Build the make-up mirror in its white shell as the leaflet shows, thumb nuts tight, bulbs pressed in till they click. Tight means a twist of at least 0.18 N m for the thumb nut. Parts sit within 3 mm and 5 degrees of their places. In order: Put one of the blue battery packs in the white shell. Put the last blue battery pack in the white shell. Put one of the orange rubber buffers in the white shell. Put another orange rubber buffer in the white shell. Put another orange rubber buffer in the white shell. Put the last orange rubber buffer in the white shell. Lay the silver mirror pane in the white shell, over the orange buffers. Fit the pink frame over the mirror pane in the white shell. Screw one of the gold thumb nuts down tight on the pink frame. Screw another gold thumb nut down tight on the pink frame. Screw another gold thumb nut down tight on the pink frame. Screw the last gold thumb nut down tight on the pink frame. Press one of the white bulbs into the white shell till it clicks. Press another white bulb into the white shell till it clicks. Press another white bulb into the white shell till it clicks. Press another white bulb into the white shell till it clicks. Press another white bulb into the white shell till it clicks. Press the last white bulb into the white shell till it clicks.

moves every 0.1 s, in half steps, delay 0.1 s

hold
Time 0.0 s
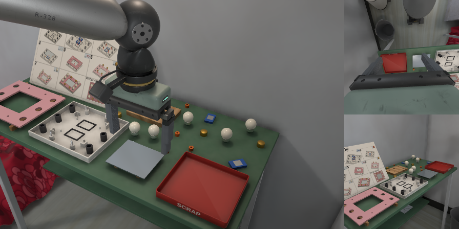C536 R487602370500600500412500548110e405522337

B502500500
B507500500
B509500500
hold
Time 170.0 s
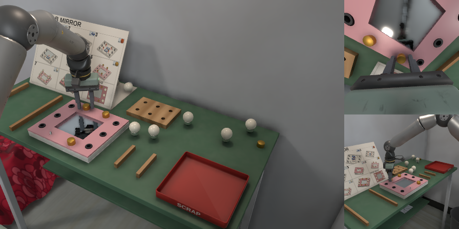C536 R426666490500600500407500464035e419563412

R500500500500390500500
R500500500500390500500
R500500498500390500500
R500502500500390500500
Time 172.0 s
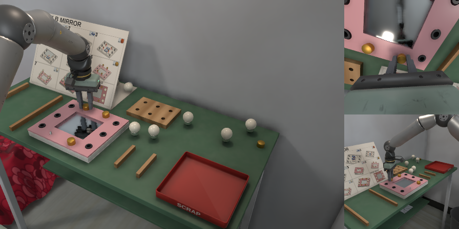C536 R426666490500600500404500528025e413563413

R498500500500606500500
R498500500500606500500
R498500500500606500500
R498500500500606500500
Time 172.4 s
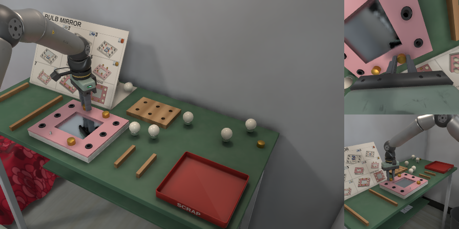C536 R426666490500600500456500590025e406563414

R498500500500606500500
R498500500500606500500
R498498500500598500500
R498498502500560500500
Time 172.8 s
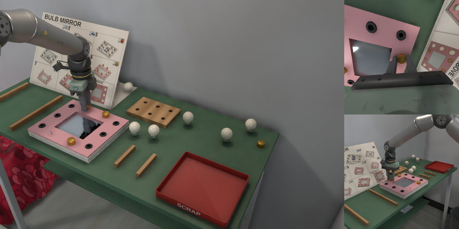C536 R426666490500600500533500594025e399564415

R500498502500520500500
R500498500500504500500
hold
hold
hold
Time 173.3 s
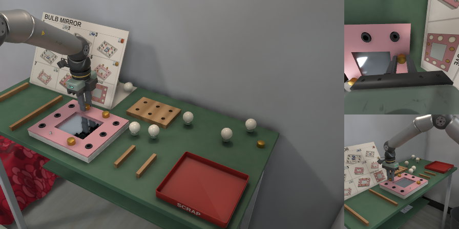C536 R426666490500600500542500591024e398564416

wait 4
R500496500500514500500
R500496500500526500500
R500496500500530500500
R500498500500530500500
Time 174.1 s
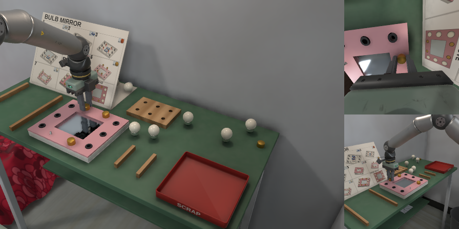C536 R426666490500600500555500583024e397565416

R500498500500524500500
R500498500500516500500
R500498500500512500500
R500498500500512500500
